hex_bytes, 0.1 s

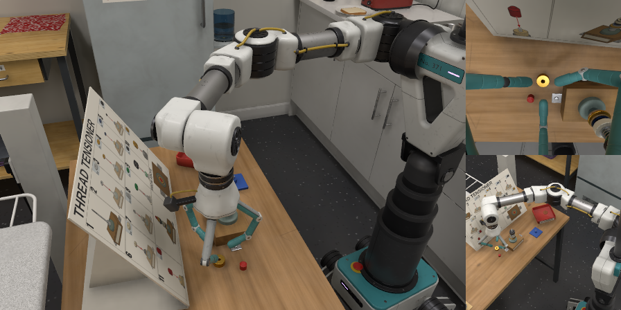R -24 621 510, 0 100 1, 20 -1 98, 39, tips 0 -26 167, 23 13 168, -22 13 167. Camera 640, 1 58 81, 100 -1 0

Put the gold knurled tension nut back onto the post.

7FC804835800800800C6A800800800800800800800800800
